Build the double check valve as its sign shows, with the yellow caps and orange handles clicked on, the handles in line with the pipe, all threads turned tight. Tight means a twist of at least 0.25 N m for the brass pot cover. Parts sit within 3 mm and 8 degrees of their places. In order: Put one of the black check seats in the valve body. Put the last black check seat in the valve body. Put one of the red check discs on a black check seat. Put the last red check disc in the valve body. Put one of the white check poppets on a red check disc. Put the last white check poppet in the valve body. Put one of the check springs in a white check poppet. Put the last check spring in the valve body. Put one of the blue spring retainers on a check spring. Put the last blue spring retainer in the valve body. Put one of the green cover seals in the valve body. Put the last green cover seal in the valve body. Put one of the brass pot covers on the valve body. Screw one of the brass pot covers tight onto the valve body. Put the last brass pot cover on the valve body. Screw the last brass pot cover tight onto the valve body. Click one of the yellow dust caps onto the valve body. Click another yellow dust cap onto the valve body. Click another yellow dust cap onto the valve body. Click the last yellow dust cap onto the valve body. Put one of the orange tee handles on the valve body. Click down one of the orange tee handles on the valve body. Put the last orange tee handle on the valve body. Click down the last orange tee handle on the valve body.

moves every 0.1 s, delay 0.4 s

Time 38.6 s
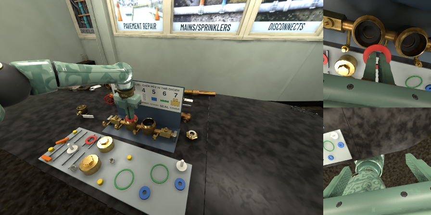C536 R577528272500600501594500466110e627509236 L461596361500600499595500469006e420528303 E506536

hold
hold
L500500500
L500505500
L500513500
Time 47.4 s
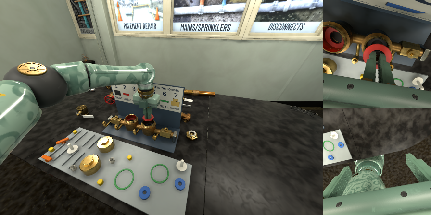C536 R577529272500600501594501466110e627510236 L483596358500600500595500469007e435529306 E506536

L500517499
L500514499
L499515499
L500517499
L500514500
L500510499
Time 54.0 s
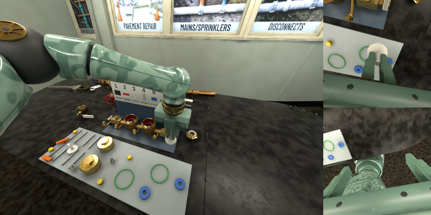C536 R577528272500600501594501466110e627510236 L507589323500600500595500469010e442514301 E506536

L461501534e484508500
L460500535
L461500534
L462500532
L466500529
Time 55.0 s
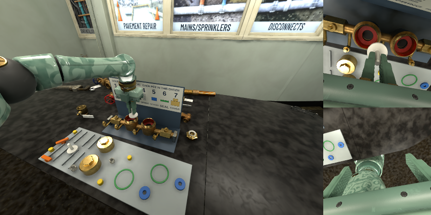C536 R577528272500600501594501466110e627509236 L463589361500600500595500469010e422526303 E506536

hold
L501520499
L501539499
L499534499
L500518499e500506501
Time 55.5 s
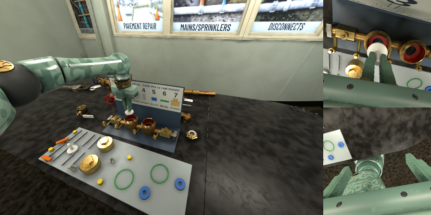C536 R577528272500600501594501466110e627509236 L458590365500600500595500469010e422528303 E506536

L500508499
L500504499
hold
L500501500
hold
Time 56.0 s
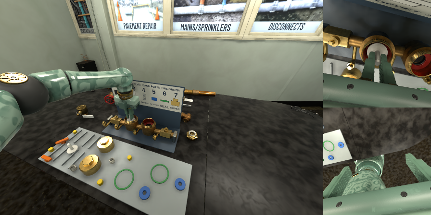C536 R577528272500600501594500466110e627509236 L459603365500600500595500469010e422534305 E506536

hold
L500499499500500500516
hold
hold
hold
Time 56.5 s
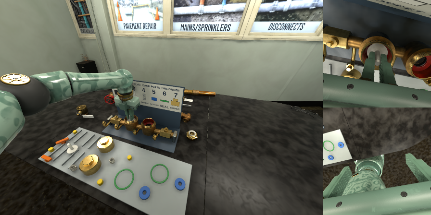C536 R577528272500600501594501466110e627509236 L459605365500600500595500469010e422535305 E506536

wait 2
L500485499
L497471498
L485467491
L471471484
L462480479
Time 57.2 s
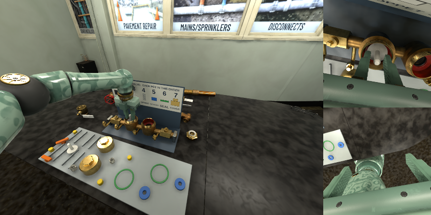C536 R577528272500600501594501466110e627509236 L459604365500600500595500469026e422535305 E506536

L458489475
L456496474499500500500e458493475
L455500474
L456503474
L457507475
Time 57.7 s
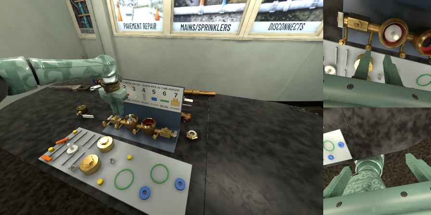C536 R577528272500600501594501466110e627509236 L446590358500600501595501469026e409526299 E506536

L456511475
L458515475
L459517476
L461518477
L464520479
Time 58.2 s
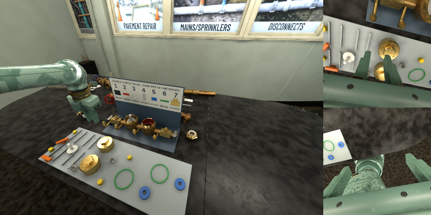C536 R577528272500600501594501466110e627509236 L421591344500600501595500469026e387526284 E506536

L468520481
L478518487
L488514493
L495508497
hold
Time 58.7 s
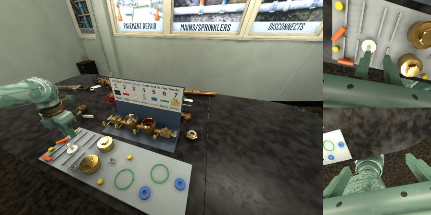C536 R577528272500600501594501466110e627509236 L400602332500600501595500469026e372535267 E506536

L500499499
hold
L500500500
L500502502
L500505503
L500515502
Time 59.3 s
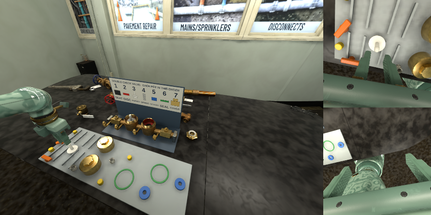C536 R577528272500600501594501466110e627509236 L395607329500600500595501469026e369539262 E506536

L500524500
L500522499
L500514499
L500506499500500499500
hold
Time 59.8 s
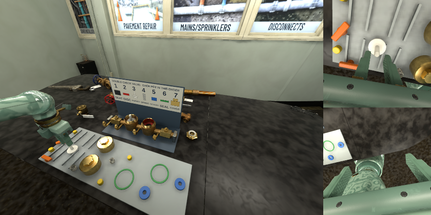C536 R577528272500600501594501466110e627509236 L395612330499600500595501469026e370540264 E506536

L500500500
hold
L500499500500500500480
hold
hold
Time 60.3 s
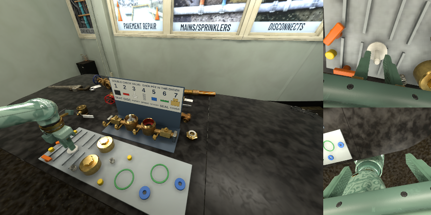C536 R577528272500600501594501466110e627509236 L395618330500600500595500469026e370541265 E506536

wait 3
L501484500
L502468500
L508458502
L515455504
L525458508
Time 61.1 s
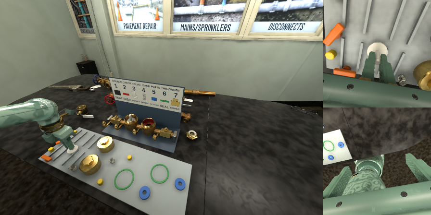C536 R577528272500600501594500466110e627509236 L395617330500600500595500469010e370541265 E506536

L534464511500500501500
L541473513
L545480514
L546484514
L547486514e528482526
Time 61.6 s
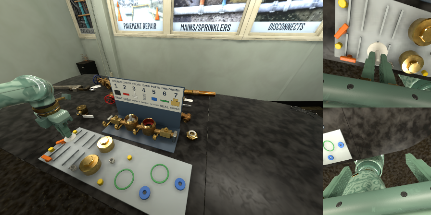C536 R577528272500600501594500466110e627509236 L402596332500600500595500469010e372535266 E506536

L548488514
L548490515
L549494515
L549496515
L548499515
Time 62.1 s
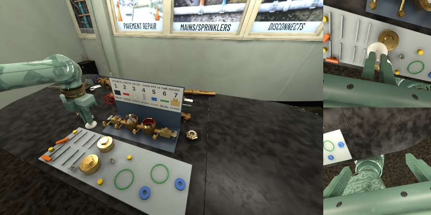C536 R577528272500600501594500466110e627509236 L429585341499600500595501469010e389524284 E506536

L549502515
L549504515
L548505515
L545508514
L540510512
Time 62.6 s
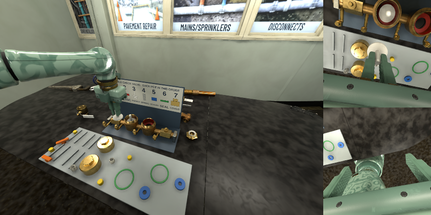C536 R577529272500600501594500466110e627510236 L454582348499600499595500469010e406521295 E506536

L528512509
L514513505
L505508502
hold
hold
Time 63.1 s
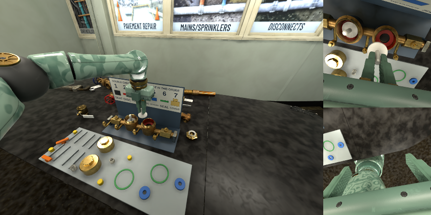C536 R577529272500600501594500466110e627510236 L481587357500600499595500469010e433527305 E506536

L498520498e498506501
L498539498
L499534499
L499518499
L500508499
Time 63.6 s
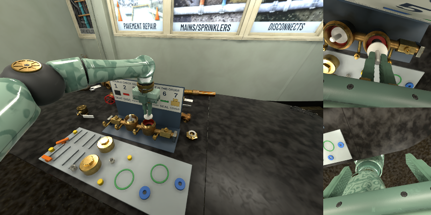C536 R577529272500600501594501466110e627510236 L484590358500600500595500469010e435528305 E506536

L500505499
hold
hold
L500500500500500500515
hold
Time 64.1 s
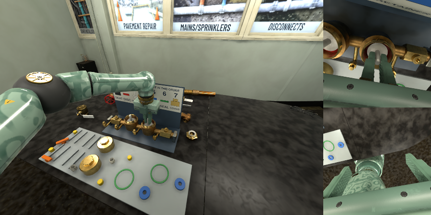C536 R577529272500600501594501466110e627510236 L483604357500600500595500469010e434535307 E506536

hold
hold
L499499499
hold
hold
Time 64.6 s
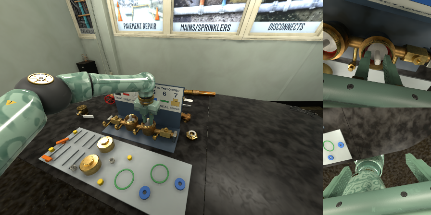C536 R577529272500600501594501466110e627510236 L483605357500600500595500469025e434535307 E506536

hold
L500484499
L498471497
L487472485
L475481473
L468494466
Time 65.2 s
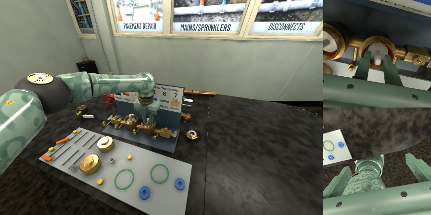C536 R577529272500600501594501466110e627510236 L483604357500600500595500469025e434535307 E506536

L466506463e455489484
L466511462e456494482
L466511462
L465512461
L466513462
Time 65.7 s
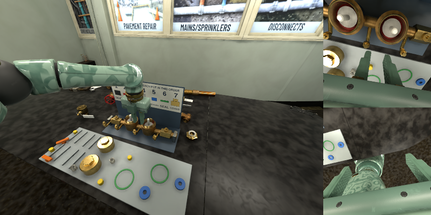C536 R577529272500600501594501466110e627510236 L472595345500600501595500469025e419526302 E506536

L469515465
L473517470
L482518479
L491516489
L496509496
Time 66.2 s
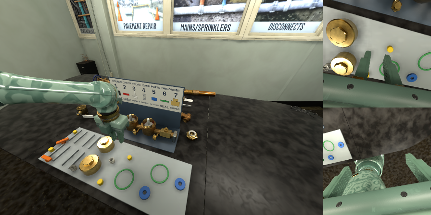C536 R577528272500600501594501466110e627510236 L452602323500600501595500469025e392526288 E506536

L499503498
hold
hold
L500513498500500500503
L500526497
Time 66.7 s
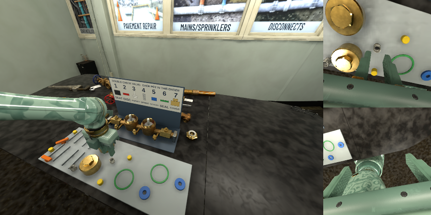C536 R577528272500600501594501466110e627509236 L447609317500600500595500469025e387530285 E506536

L500527498
L500521499
L500515499
L500510499
L499505500
hold
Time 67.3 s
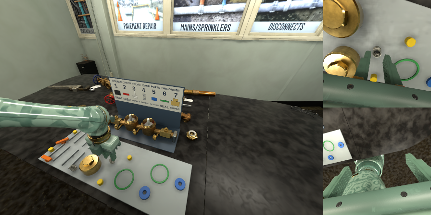C536 R577528272500600501594500466110e627509236 L447617316500600500595500469025e388535286 E506536

hold
hold
hold
hold
L500499499500500500484
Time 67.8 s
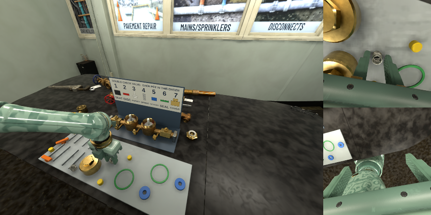C536 R577528272500600501594501466110e627509236 L447623316500600500595500469028e388538287 E506536

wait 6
L500500500500500500492
hold
hold
L500484500
L501467501
L502456506
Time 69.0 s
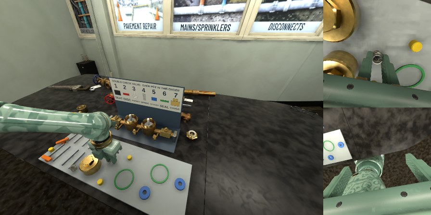C536 R577528272500600501594501466110e627509236 L447623316500600500595500469018e388538287 E506536

L503454514
L506460527
L510468538e522481513
L512478545
L512485548
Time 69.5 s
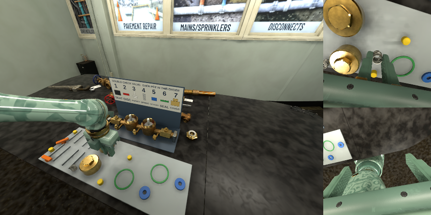C536 R577528272500600501594501466110e627509236 L447608318500600500595500469018e387532285 E506536

L512489550
L512489550
L512489548
L511490543
L507493533
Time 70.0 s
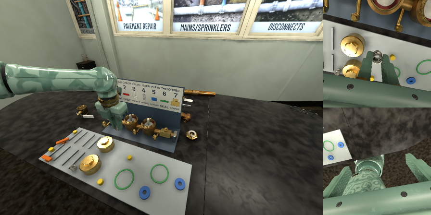C536 R577529272500600501594500466110e627510236 L453594341500600499595500469018e399524293 E506536

L505495522
L502498510
L500500503
L499500500
hold
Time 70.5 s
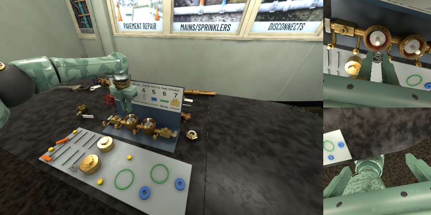C536 R577529272500600501594500466110e627510236 L458589364500600499595499469018e419528303 E506536

L500501499
L499511500
L499520500
L499520500
L499516499
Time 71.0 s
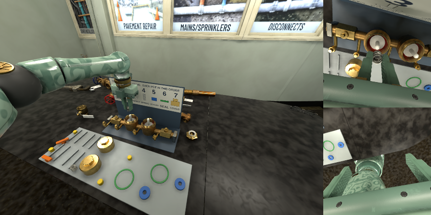C536 R577529272500600501594501466110e627510236 L459589365500600500595500469018e422529304 E506536

L500519499
L500523499
L500520500e501507501
L500513500
L500506499
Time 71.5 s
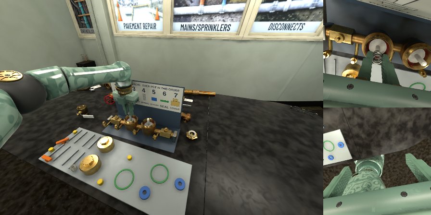C536 R577529272500600501594501466110e627510236 L458598366500600500595500469018e422533304 E506536

hold
hold
hold
L500500500500500500510
L500500500500500500508
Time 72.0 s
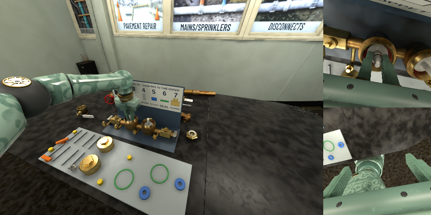C536 R577528272500600501594501466110e627509236 L458606365500600500595500469018e422537305 E506536

hold
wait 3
L500484499
L498469497501501500500
L490464487500506500500
L480468476499512500500
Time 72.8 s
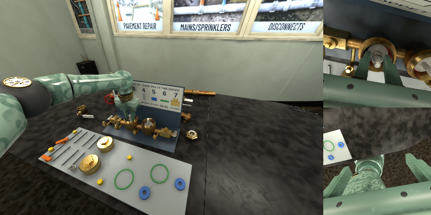C536 R577528272500600501594501466110e627509236 L458606365500600500595500469026e422537305 E506536

L473478467500515500500
L469488461500515500500
L468495459499514500500
L467499459499514500500e458499471
L467504458498515500500
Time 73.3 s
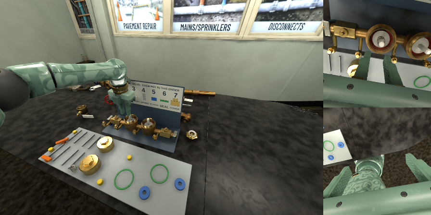C536 R577528272500600501594501466110e627509236 L454592360500600500592500460026e413529301 E506536

L468507458498515500500
L468512459499515500500
L468515460499515500500
L469518460499515500500
L470520461499515500500
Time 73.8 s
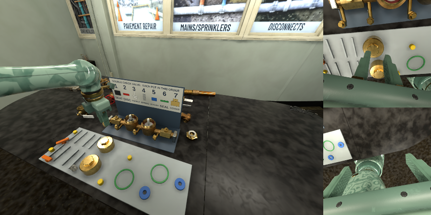C536 R577529272500600501594501466110e627510236 L437590339500600501577501437026e388528285 E506536

L473523464499514500500
L477524470499513500500
L484522480499508501500
L492517489
L497509495500501500500
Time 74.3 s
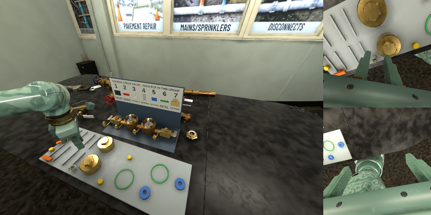C536 R577529272500600501594501466110e627510236 L420599317501600501556500417026e370538264 E506536

L499503498
hold
hold
L494501503500499500503
L489505505
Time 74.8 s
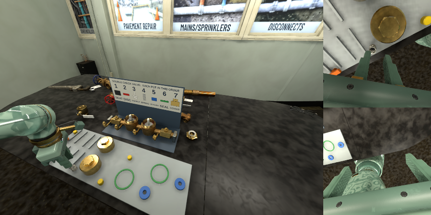C536 R577529272500600501594501466110e627510236 L412609307500600500545500411026e365544253 E506536

L492515503500500500500
L497524501
L500524500
L500519499
L500513499
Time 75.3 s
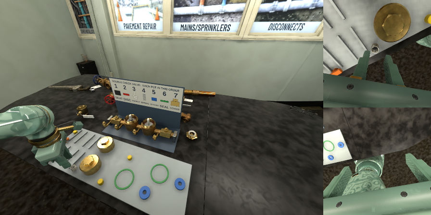C536 R577529272500600501594501466110e627510236 L410610308500600500546500411029e365544253 E506536

L500509499
L500504500
L500501500
hold
hold
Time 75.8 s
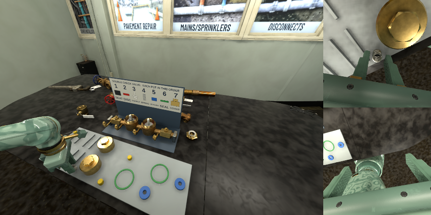C536 R577529272500600501594501466110e627510236 L409622309500600500546500411029e366546255 E506536

L500499499500500500484
hold
hold
L500500500
hold
L500500500500500500491
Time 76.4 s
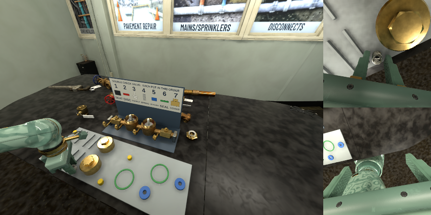C536 R577529272500600501594500466110e627510236 L409623309500600500546500411024e366546255 E506536

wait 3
L500483500
L502466501500499500500
L508456505500495500500
L515453510500490500500e504484513
L524457516500487501500
L532464522499487501500
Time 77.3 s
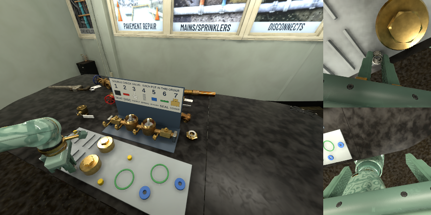C536 R577529272500600501594500466110e627510236 L409620309500600500546500411018e366546254 E506536

L539473526500487500500
L541480527500488500500
L543483528501488500500
L544486529501487499500
L544489529501487499500
